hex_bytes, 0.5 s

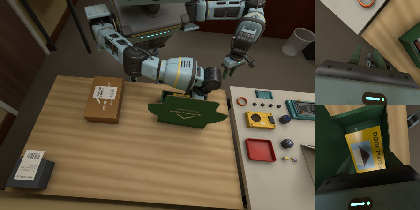R 181 694 395, -27 96 3, 13 0 99, 88. L 415 678 557, 6 99 -12, -90 0 -44, 36. Base. Camera 805, 5 88 47, 100 -5 0

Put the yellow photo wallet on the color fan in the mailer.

77B7C79E8800800800413800800800800800800AC6800800800
